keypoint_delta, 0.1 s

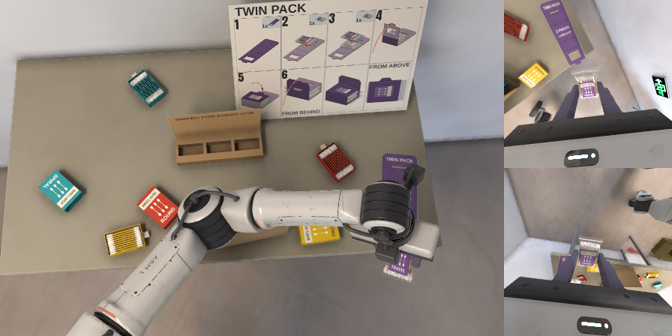R 252 937 -65, -9 92 38, -99 -5 -12, 48. L 263 936 132, 32 94 -12, 88 -34 -34, 45. Base. Camera 1147, -1 95 30, 100 1 0

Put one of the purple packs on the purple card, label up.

R501501502496500500505500501 L501501501495501502503498499 B541501537
